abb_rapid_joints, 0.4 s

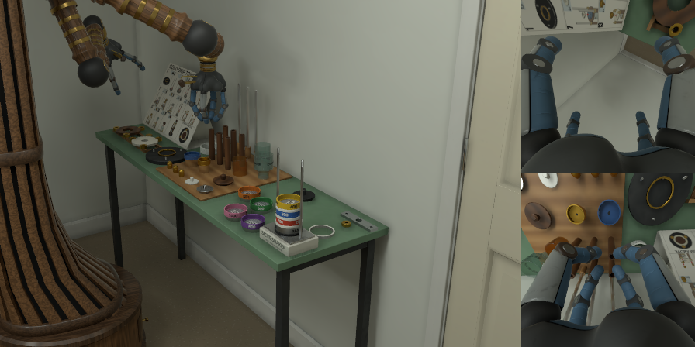R joints 25 62 -102 92 61 -81 20, 607 2 186, -1 -1 -100, 60 80 -1, 35, tips 0 -30 179, 27 0 179, 0 25 179, -25 0 179. L joints -64 31 132 132 -5 -79 -9, 395 582 246, 39 42 -82, -23 -82 -53, 195, tips 0 110 179, 110 0 179, 0 -110 179, -110 0 179. Torso joints 532. Base. Camera -201 -2330 951, 37 85 -37, 92 -40 0
T_ROB_R: MoveAbsJ [25.2,61.9,-102.4,92.3,61.1,-80.5,19.5], vmax, fine, tool0;
T_ROB_R: g_MoveTo 35.2;
T_ROB_R: Set_thumb [0.0,-29.7,178.9];
T_ROB_R: Set_index [26.6,0.1,179.3];
T_ROB_R: Set_middle [0.2,25.1,179.2];
T_ROB_R: Set_ring [-25.4,0.0,179.0];
T_ROB_L: MoveAbsJ [-63.6,31.3,131.7,132.3,-5.3,-78.9,-9.4], vmax, fine, tool0;
T_ROB_L: g_MoveTo 195.4;
T_ROB_L: Set_thumb [0.0,109.7,178.8];
T_ROB_L: Set_index [109.8,0.0,178.8];
T_ROB_L: Set_middle [0.0,-109.8,178.8];
T_ROB_L: Set_ring [-109.8,0.0,178.8];
Set_torso [531.6];
Set_base [0.0,0.0,0.0];

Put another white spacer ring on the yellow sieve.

T_ROB_R: MoveAbsJ [12.1,58.7,-99.8,78.3,60.0,-75.3,18.3], vmax, fine, tool0;
T_ROB_R: g_MoveTo 27.9;
T_ROB_R: Set_thumb [0.0,-25.5,177.3];
T_ROB_R: Set_index [21.5,0.1,177.2];
T_ROB_R: Set_middle [0.2,21.3,177.1];
T_ROB_R: Set_ring [-21.6,0.0,177.0];
T_ROB_L: MoveAbsJ [-63.6,31.3,131.8,132.2,-5.2,-78.9,-9.5], vmax, fine, tool0;
